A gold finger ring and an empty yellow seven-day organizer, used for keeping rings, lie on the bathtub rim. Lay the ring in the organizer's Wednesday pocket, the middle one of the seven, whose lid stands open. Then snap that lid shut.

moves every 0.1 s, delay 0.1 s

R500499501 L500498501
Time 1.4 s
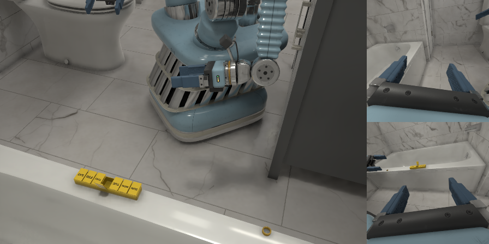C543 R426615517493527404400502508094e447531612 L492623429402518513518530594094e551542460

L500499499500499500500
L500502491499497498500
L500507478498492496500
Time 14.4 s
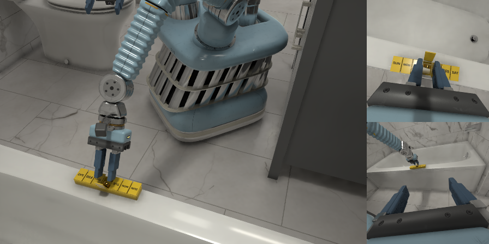C543 R426615517493527404400502508094e447531612 L447664374486585450404500528026e499563448

L500497499514501496500
L500498500509501498500
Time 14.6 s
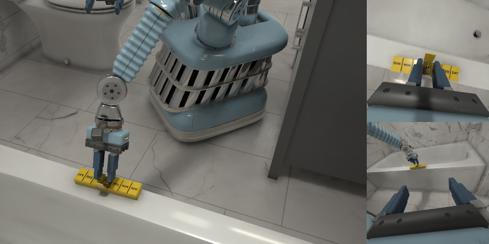C543 R426615517493527404400502508094e447531612 L447664373488590459404500528026e503566444

L500498501
hold
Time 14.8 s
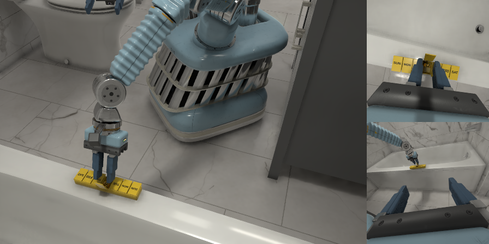C543 R426615517493527404400502508094e447531612 L447664373488591460404500529026e504567443

hold
L500499499493500501484
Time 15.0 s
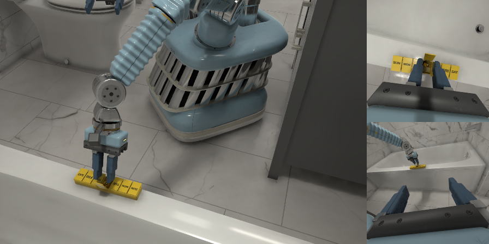C543 R426615517493527404400502508094e447531612 L447664373488590459404500529026e504567443

L499500498487500503474
L498500500485500504500
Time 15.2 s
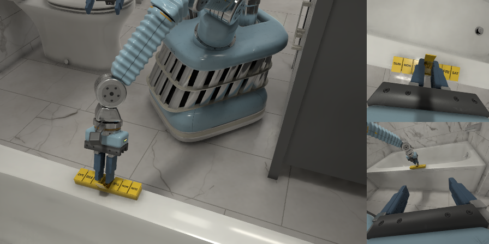C543 R426615517493527404400502508094e447531612 L447665373485585450404501529000e501565446

L500500499486500504500
L500500499487500504500e463495527
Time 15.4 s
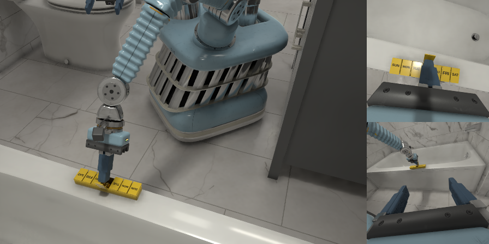C543 R426615517493527404400502508094e447531612 L447665373484581444404501529000e495563450

L502500500489500503500
L501500501490499503500e482502512
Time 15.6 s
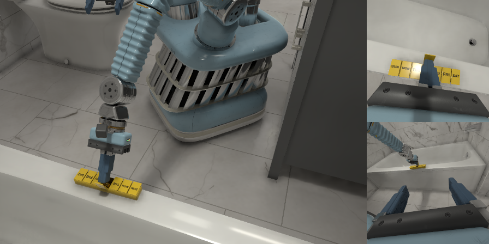C543 R426615517493527404400502508094e448531612 L447665373482575436404501529000e489562455

L501501500491499503500e498504498
L499501500491500503500
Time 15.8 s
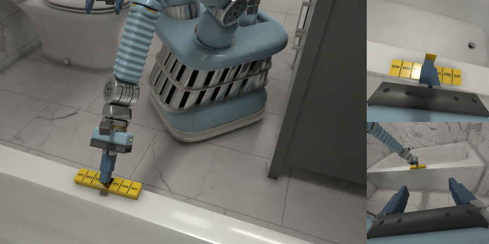C543 R426615517493527404400502508094e448531612 L447666373481572433404501528000e488563455

L500500499493500503500
L498501499
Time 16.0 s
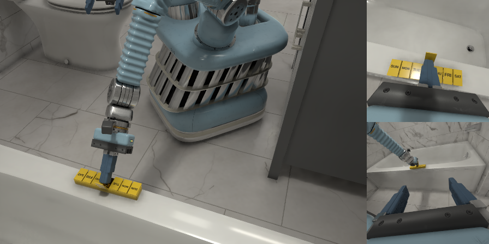C543 R426615517493527404400502508094e448531612 L447666372479568429404500528000e490564453

L499503500
L500503500
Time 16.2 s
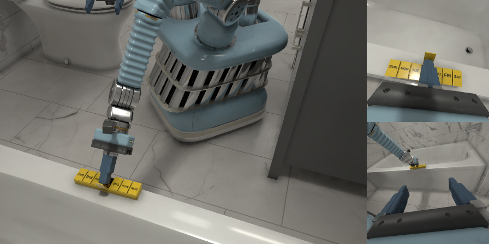C543 R426615517493527404400502508094e448531612 L446667372479567428404500528000e490564452

L501503501
hold
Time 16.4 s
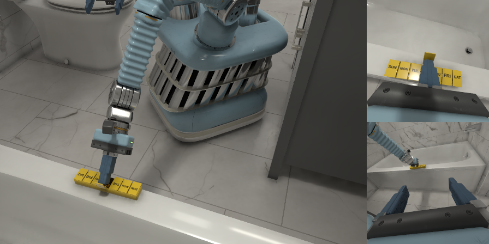C543 R426615517493527404400502508094e447531612 L446667372479566428404500528000e491565452

L501504501
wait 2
L502503502
L502502503
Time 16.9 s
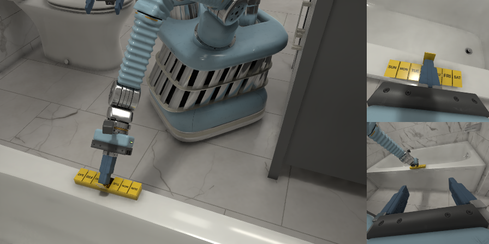C543 R426615517493527404400502508094e447531612 L446667372479566428404500528000e491565452

L502502505
L502502505
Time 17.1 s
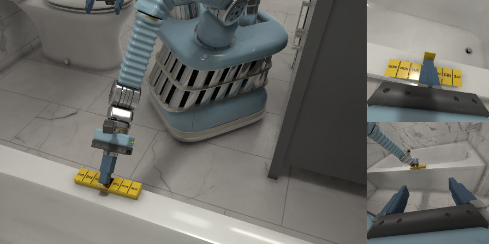C543 R426615517493527404400502508094e447531612 L447667373479566428404500528000e491564452

L502502506
L502501505
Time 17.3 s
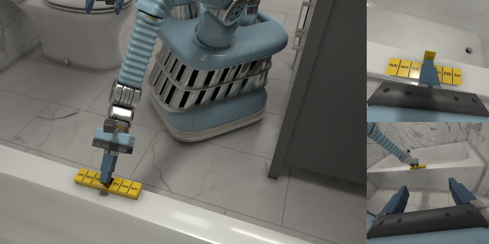C543 R426615517493527404400502508094e447531612 L447668374479567428404500528000e491564452

hold
hold
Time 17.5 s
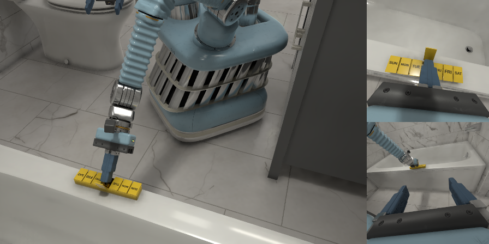C543 R426615517493527404400502508094e448531612 L447668375479567429404500528000e491564452

hold
L501494501499501500500
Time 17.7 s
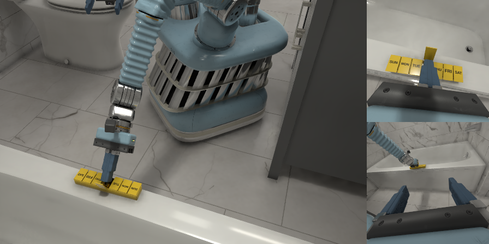C543 R426615517493527404400502508094e448531612 L447668375479567429404500529000e491564452

L501491501498501500500
L500490499496500501500
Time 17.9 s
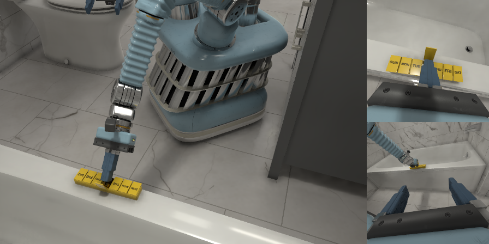C543 R426615517493527404400502508094e448531612 L448667375478566428404501529000e492563452

L499492497494500502514
L500495495492500503500
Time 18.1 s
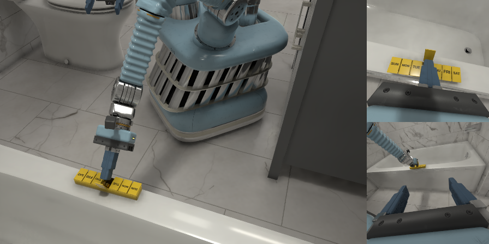C543 R426615517493527404400502508094e448531612 L447665374477562425404500529009e493563452

L499497495491500503525
L498499495491500503500
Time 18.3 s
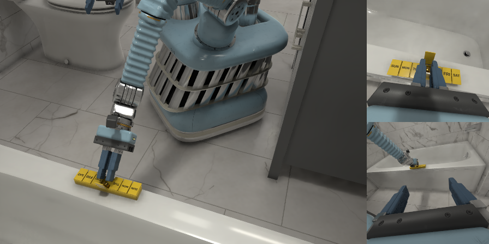C543 R426615517493527404400502508094e448531612 L447665373476558422404500529027e493564451

L498499496493500502500
L500499497495500501500
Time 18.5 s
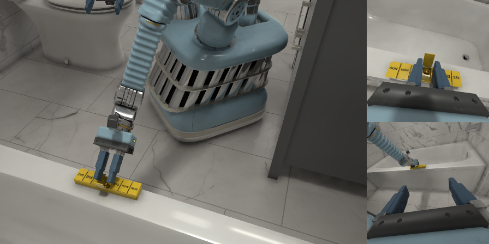C543 R426615517493527404400502508094e448531612 L447665372476553419404501529026e493566450

hold
hold
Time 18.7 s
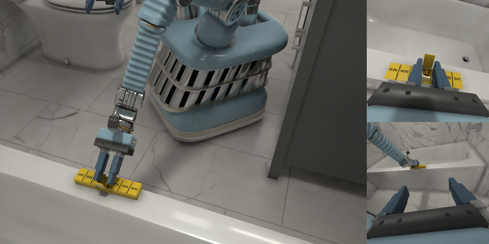C543 R426615517493527404400502508094e448531612 L447665372476552418404501529026e493567449

hold
L499498500499500501473e504504495
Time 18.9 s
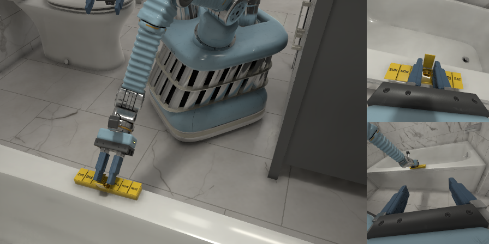C543 R426615517493527404400502508094e448531612 L447665372475551418404501529025e493567449

L498498499497500502500e505507493
L499498498495500503500e505509492
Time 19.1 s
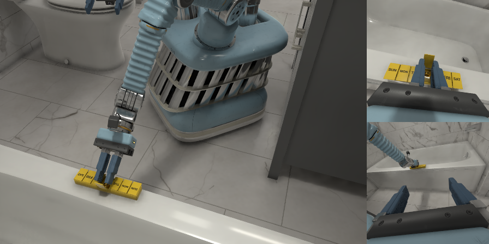C543 R426615517493527404400502508094e447531612 L446665371475550417404500529004e494568448

L499499498495500502500
L500500498
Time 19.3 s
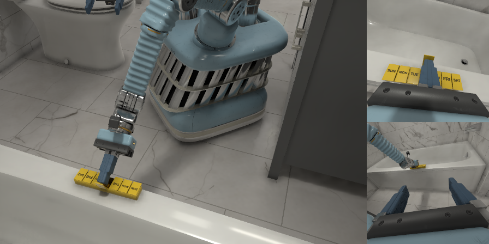C543 R426615517493527404400502508094e448531612 L446665371474546415404500529000e494570447

L500500499
L501500500
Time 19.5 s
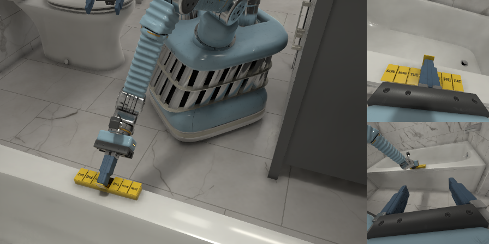C543 R426615517493527404400502508094e448531612 L446666371474546415404500529000e494570446

L501501501
hold
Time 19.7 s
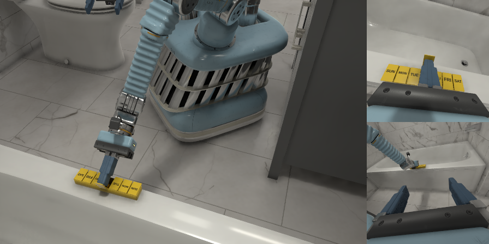C543 R426615517493527404400502508094e448531612 L446666371474546415404500529000e494571446

L500500501
hold
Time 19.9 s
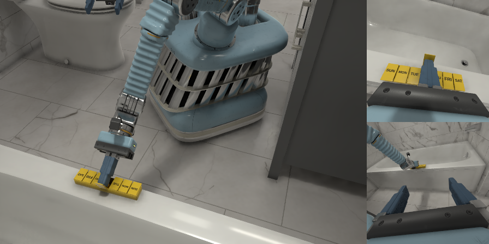C543 R426615517493527404400502508094e448531612 L446667371474546415404500529000e494571446

hold
hold
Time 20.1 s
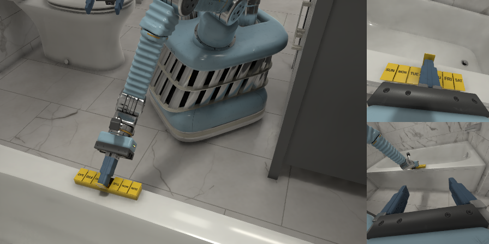C543 R426615517493527404400502508094e448531612 L446667371474546415404500529000e494571446

L501498501499500500500
L501498502
L501498504
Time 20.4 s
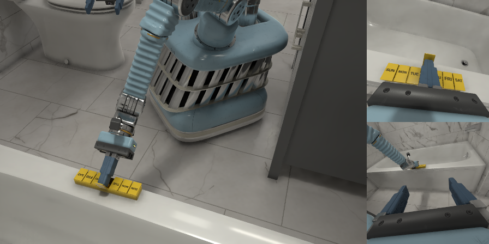C543 R426615517493527404400502508094e448531612 L446667371474545415404500529000e494571446

L501497504
L502497504
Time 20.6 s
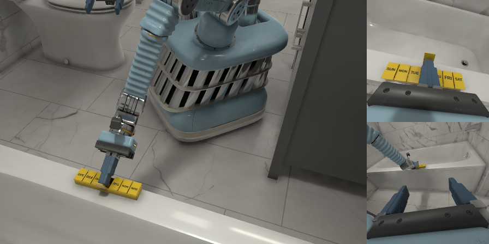C543 R426615517493527404400502508094e448531612 L446667372474545415404500529000e494571446

L502497504
L501498505
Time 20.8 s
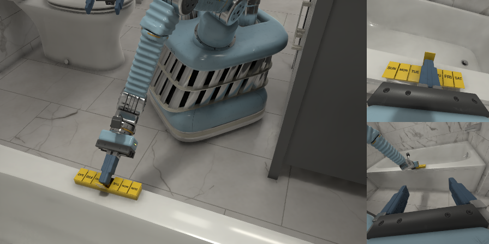C543 R426615517493527404400502508094e448531612 L447666372474545415404500529000e494570446

L501498505
L501498504
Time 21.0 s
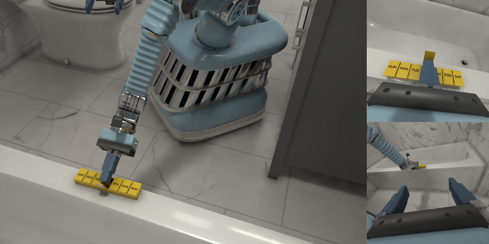C543 R426615517493527404400502508094e448531612 L447667373474545415404500529000e494570447

L502499504
L501496503503500499500
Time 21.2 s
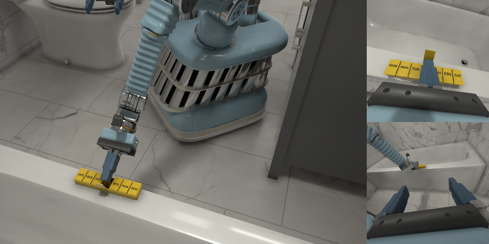C543 R426615517493527404400502508094e447531612 L447667374474545415404500529000e494570447

L501494503508500497512
L501491501512499496500
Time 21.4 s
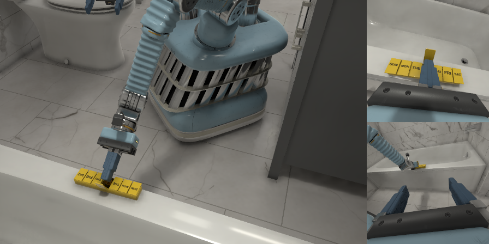C543 R426615517493527404400502508094e447531612 L447666374475550417404500529000e495568448

L502492500515500495526
L501493498516500495500
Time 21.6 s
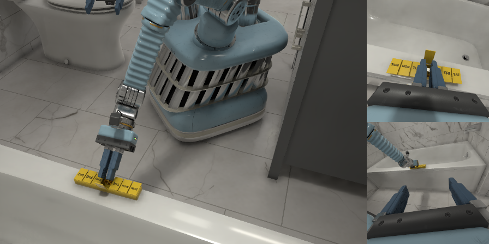C543 R426615517493527404400502508094e447531612 L448665374477559422404501528026e496564449

L500494499516500496500
L498495500510500498500
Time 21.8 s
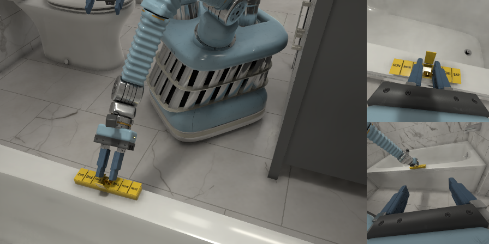C543 R426615517493527404400502508094e447531612 L448664374479568429404500528026e495561451

L499496500504500499500
hold
